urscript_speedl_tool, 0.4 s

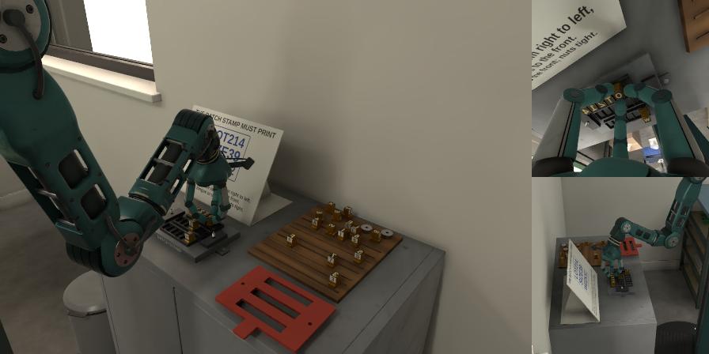R -127 480 793, -2 100 -1, -21 -2 -98, 19, tips 0 -20 153, 13 7 152, -16 9 153. Base. Camera 1426, 0 43 90, 100 0 0

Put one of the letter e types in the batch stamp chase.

speedl(in_tool([0.006, 0.001, -0.035, 0.00, 0.00, 0.00]), a=5)
rq_move(218)
set_thumb([0.000, 0.003, -0.002])
set_index([0.000, 0.000, 0.000])
set_middle([-0.003, 0.002, -0.001])
set_base([0.000, 0.000, 0.000])
